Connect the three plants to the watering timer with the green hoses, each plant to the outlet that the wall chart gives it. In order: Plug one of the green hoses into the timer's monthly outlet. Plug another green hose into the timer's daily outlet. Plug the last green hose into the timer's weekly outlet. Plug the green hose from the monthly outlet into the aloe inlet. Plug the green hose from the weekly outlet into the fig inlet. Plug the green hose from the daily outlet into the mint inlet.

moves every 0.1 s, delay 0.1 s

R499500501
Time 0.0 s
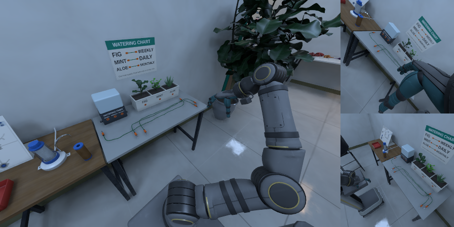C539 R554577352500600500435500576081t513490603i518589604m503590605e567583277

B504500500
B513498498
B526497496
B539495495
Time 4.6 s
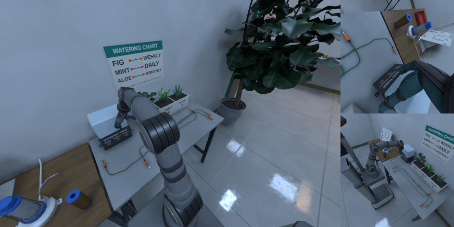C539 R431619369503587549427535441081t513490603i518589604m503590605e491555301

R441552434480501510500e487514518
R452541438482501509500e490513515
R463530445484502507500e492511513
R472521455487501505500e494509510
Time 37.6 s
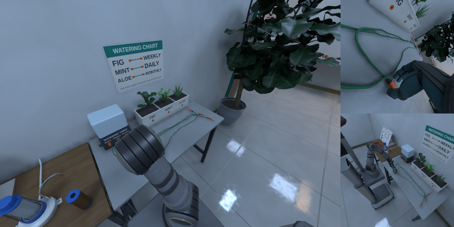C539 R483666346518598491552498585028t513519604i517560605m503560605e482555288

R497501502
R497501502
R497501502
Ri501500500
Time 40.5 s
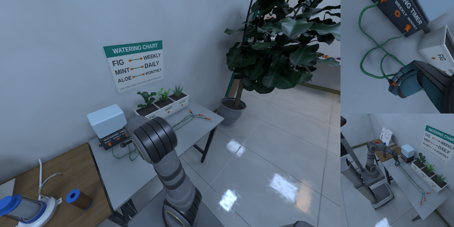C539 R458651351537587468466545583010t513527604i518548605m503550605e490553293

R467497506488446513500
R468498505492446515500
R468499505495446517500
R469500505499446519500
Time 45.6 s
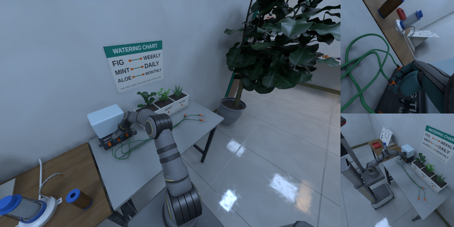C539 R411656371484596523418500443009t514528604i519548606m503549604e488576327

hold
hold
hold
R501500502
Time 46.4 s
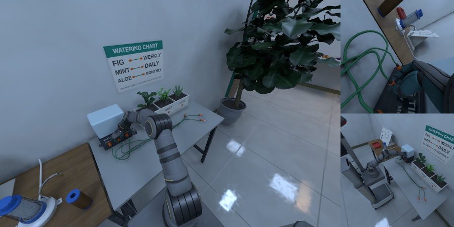C539 R412656371484596523417500444009t513528604i519548606m503549604e488576327

R502500500
hold
Rt503524490i498482492m501492497
R501500501t501509498i499494498m500497499
Rt500499500i501500500m500501500
R500499501t500499500i501501500
R501497500t500498500i501501500m500502500
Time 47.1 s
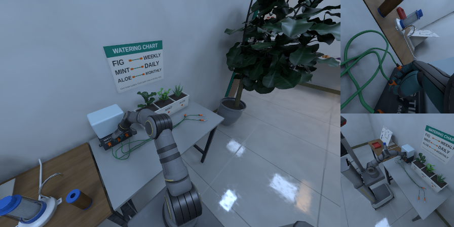C539 R412656371484596523417500444011t513526604i518550607m503551605e488576327

R503492498t500498500i500502500m500502500
R506485494t500495500i500506499m500506500
R511478489t500493500i499511498m500508500
R516474485499502499500t500495500i499508499
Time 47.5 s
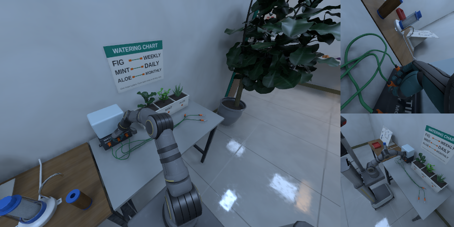C539 R413653370484596523417500444019t513523604i519554606m503555605e489574326

R525473481497510494500
R534475480494519489500
R542480481492530484500
R548485483491537481500
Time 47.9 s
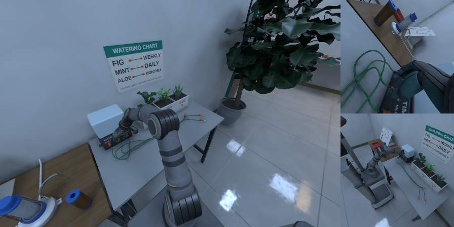C539 R422644364494598521411504455028t513519604i518560605m503560605e494564318

R552490487492542481500
R554493489494544483500
R553495492496543486500
R550496494498540488500
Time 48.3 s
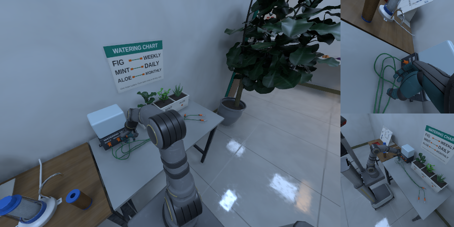C539 R440641359522597509402522501029t513519604i518560605m503560605e497554303

R544497496499534491500
R538498498500528493500
R530499499501522495500
R523499499501516496500
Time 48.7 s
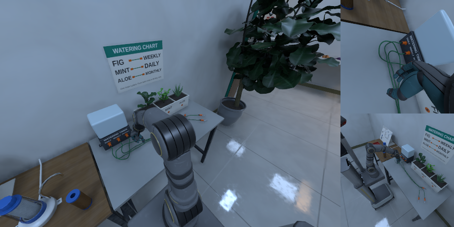C539 R456640357532595497413531538029t513519604i518560605m503560605e500550293

R514499500501510497500
hold
hold
R500500500500500500500
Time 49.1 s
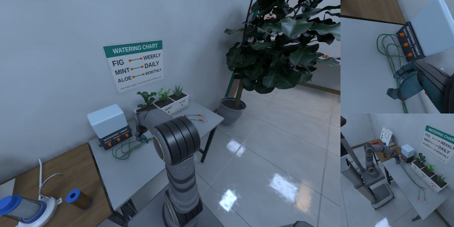C539 R460639356535594494419533548029t513519604i518560605m503560605e502549290

hold
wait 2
B500496500
B501488500
B501478500
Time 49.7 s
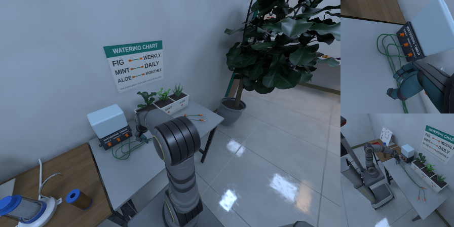C539 R461639356535594494419533548029t513519604i518560605m503560605e503549290

B501469500
B501461500
B502453500
B502446500
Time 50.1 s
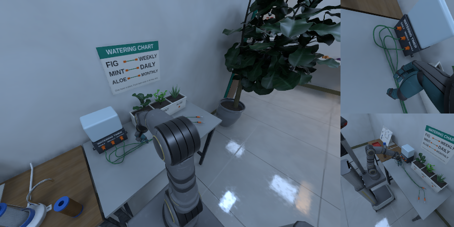C539 R461639356535594494419533548029t513519604i518560605m503560605e504549292

B502440500
B502435500
B503431500
B503428500
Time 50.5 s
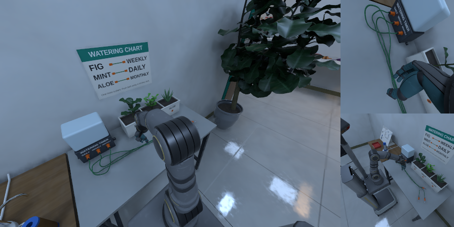C539 R461639356535594494419533548029t513519604i518560605m503560605e502549290

B503427500
B502426500
B502427500
B502428500
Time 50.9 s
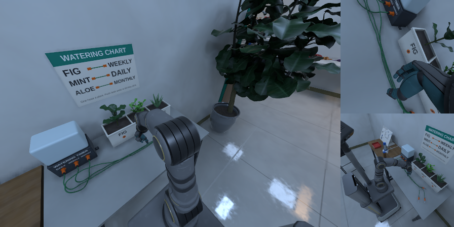C539 R460639356535594494419533548029t513519604i518560605m503560605e502549290

B503431499
B503436499
B502441500
B502447500
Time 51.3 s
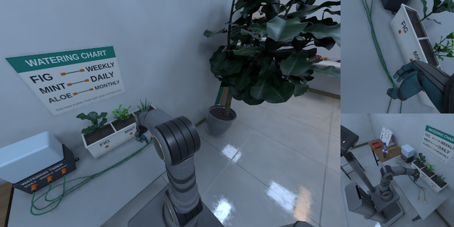C539 R460639356534594494419533548029t513519604i518560605m503560605e502549290

B502454500
B501463500
B501471500
B501480500
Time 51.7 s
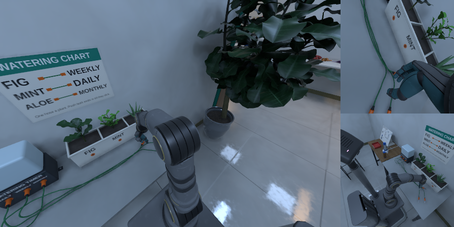C539 R460640356534594494419533548029t513519604i518560605m503560605e502549289

B501489500
hold
hold
hold
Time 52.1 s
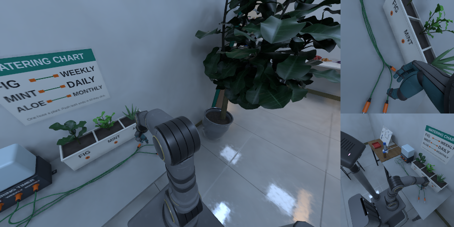C539 R460639356534594494419533548029t513519604i518560605m503560605e502549290

hold
hold
R494504505
R487508510500499502500
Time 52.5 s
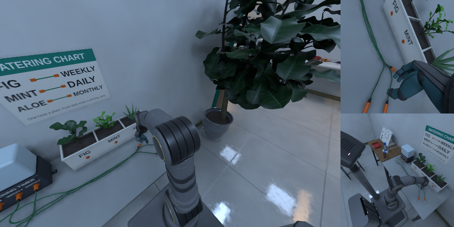C539 R460639356535594494419533548029t513519604i518560605m503560605e502549290

R480514515501497504500
R476517518502494508500
R474521519504491513500
R474523519505488518500
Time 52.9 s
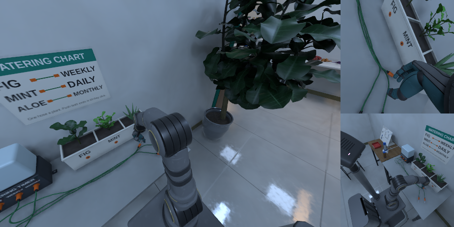C539 R453644361530595496415528545029t513519604i518560605m503560605e499551296

R479523517506488520500
R484522514507489519500
R490519509506492515500
R494516506505494511500
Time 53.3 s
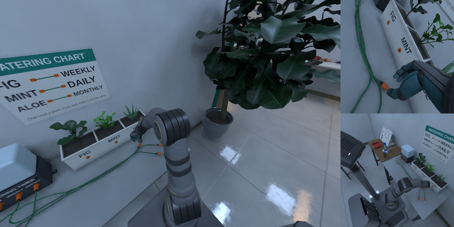C539 R446651366511599504407509534029t513519604i518560605m503560605e500555306

R497510503
hold
hold
hold
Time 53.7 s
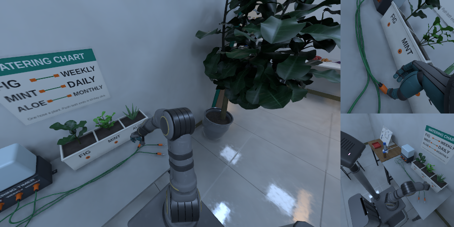C539 R444656368501600509404499530029t513519604i518560605m503560605e504557311

hold
R502512506501501500500
R503523511
R504529514501502500500
R503525512
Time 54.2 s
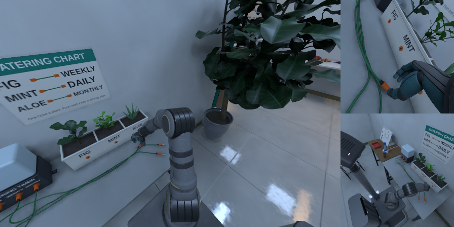C539 R445660370501600509405498530029t513519604i518560605m503560605e505559314

R502518508
R501511503
R499505497
R498502492
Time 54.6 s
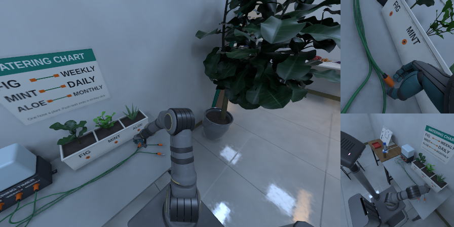C539 R445666372501600510405498531029t513519604i518560605m503560605e507564321

R497501487
R496501486
R497501490
hold
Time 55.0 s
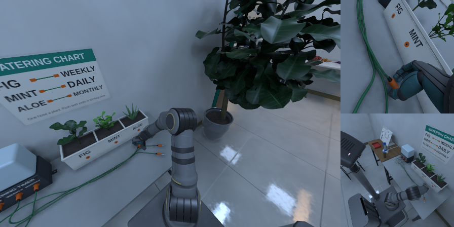C539 R444667368501599510405498532028t512519604i518560605m503560605e508564320

R499501498i500499500
hold
Rt502500501
Rt503500501
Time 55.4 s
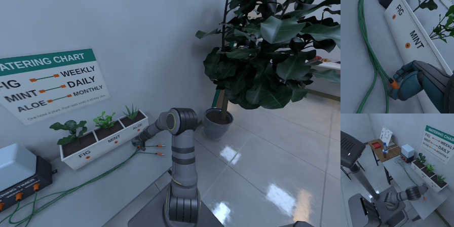C539 R444667367501599510405498531028t511519604i518560605m503560605e508564320

Rt502502500i500497500m500498500
Rt502506500i500495500m500496501
R499501499i500495500
R499501500i500495500m500495500
Rt501506500i500495500m500494500
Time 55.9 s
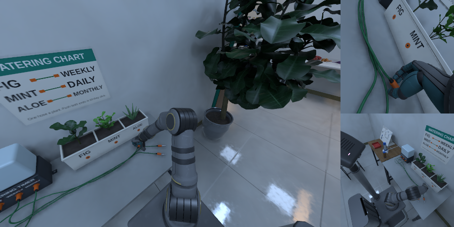C539 R444667367502600510405498531023t511521605i518556605m503557606e508564320

Rt501506500i500495500m500494500
Rt501507500i500495500m500495500
Rt501508500i500494500m500494500
Rt501505499i500494500m500499500
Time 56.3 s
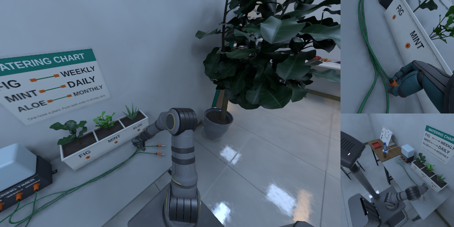C539 R444667367502600510405498531013t512524605i518550606m503551606e508563320

Rt501507498i500498499m500498499
R500501501t502512496i500496498m501497498
R500495502t502518494i499493496m501495497
R501488503t502518494i499491496m501494497
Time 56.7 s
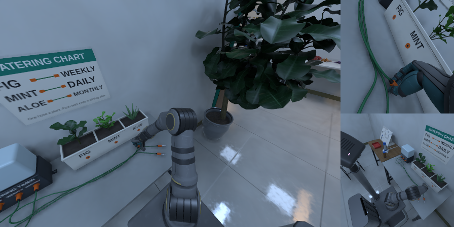C539 R444667367502600510405498531011t512525605i518548606m503550606e508563320

R502479505501495499500t502516495
R505475508502488498500t501511497i500493498m500495498
R507476511503478496500
R510481514504469495500
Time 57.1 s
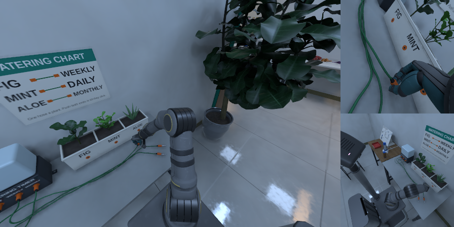C539 R445661368502599511404499526009t512527605i517548605m504550605e506560316

R511487516505461496500
R511492517506457498500
R511496518506457501500t501514496i499492497
R509498518506459503500t501515495i499491496m500494497
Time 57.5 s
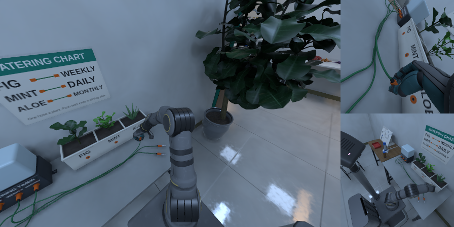C539 R448656374500599517401503485009t512527605i518548606m504550605e506562319

R507500517506465505500i499490496
R505502516505471505500t501515495
R501503515503480505500
R498504514502487503500
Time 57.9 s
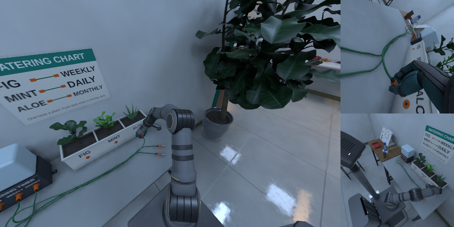C539 R450655379487597522417501444008t512528605i517548605m503549605e509570327

R497503510t501513496i500492497m500495498
Rt500511497i500493498m500496499
hold
hold
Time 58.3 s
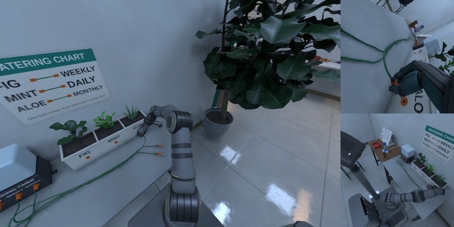C539 R449657383482596521424500435009t513528605i518548605m503549605e508575331

hold
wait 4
R500500500500499501500
R501500502503499503500
R501501504505498505500
